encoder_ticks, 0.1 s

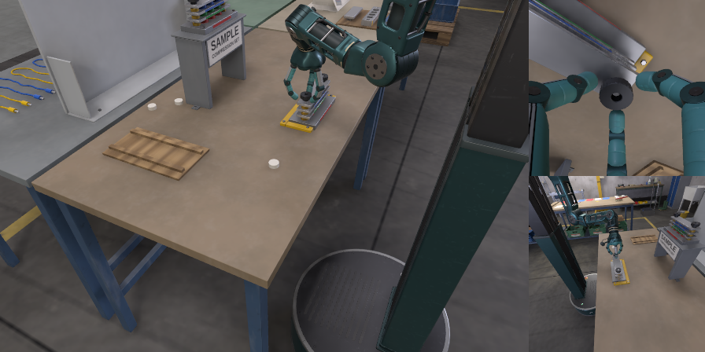R joints 24 -1 102 -35 -82 -118, 350 -188 904, 0 0 -100, -5 100 0, 45, tips 0 -31 152, 27 15 152, -27 15 152. Torso joints 828. Base. Camera -4 763 1442, 36 -67 -65, -89 -45 -2
2318,2036,3205,1646,1115,708,45,0,-31,152,27,15,152,-27,15,152,828,0,0,2048

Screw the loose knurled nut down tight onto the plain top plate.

2374,1987,3259,1812,1290,371,41,0,-29,152,23,13,151,-24,14,151,828,0,0,2048
